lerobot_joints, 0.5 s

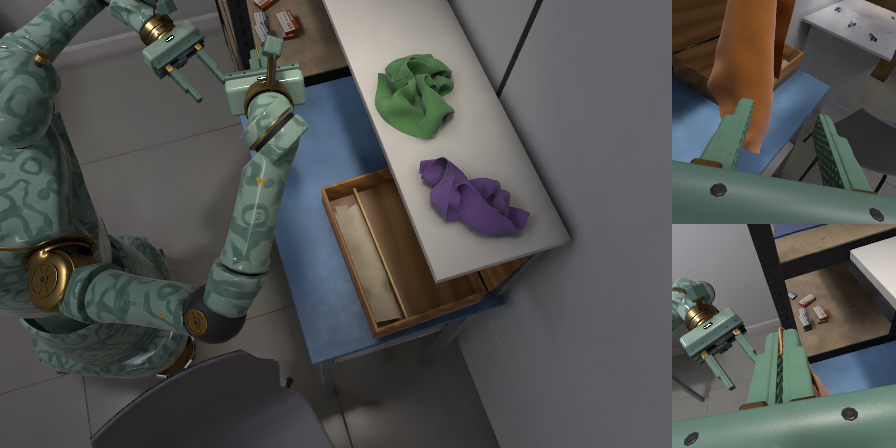R joints 134 44 -68 80 -68 81 -48, 585 -121 442, 23 90 -37, 97 -25 -1, 2. L joints 102 42 -55 125 -110 56 3, 508 -5 278, 31 -90 -31, -94 -33 0, 51. Torso joints 129. Base. Camera 434 -704 1144, 18 35 -92, 90 -44 0
{"right_j1.pos": 134.0, "right_j2.pos": 44.1, "right_j3.pos": -68.4, "right_j4.pos": 79.9, "right_j5.pos": -67.8, "right_j6.pos": 80.9, "right_j7.pos": -48.4, "right_grip.pos": 2, "left_j1.pos": 102.0, "left_j2.pos": 41.6, "left_j3.pos": -54.8, "left_j4.pos": 125.5, "left_j5.pos": -110.4, "left_j6.pos": 55.7, "left_j7.pos": 2.6, "left_grip.pos": 46, "t1.pos": 128.8, "forward.pos": 0.0, "left.pos": 0.0, "turn_left.pos": 0.0}

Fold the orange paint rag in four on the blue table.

{"right_j1.pos": 135.3, "right_j2.pos": 42.9, "right_j3.pos": -70.3, "right_j4.pos": 81.3, "right_j5.pos": -72.0, "right_j6.pos": 74.8, "right_j7.pos": -39.2, "right_grip.pos": 1, "left_j1.pos": 104.8, "left_j2.pos": 38.5, "left_j3.pos": -58.3, "left_j4.pos": 127.6, "left_j5.pos": -126.5, "left_j6.pos": 60.1, "left_j7.pos": 17.3, "left_grip.pos": 43, "t1.pos": 128.8, "forward.pos": 0.0, "left.pos": 0.1, "turn_left.pos": 0.0}
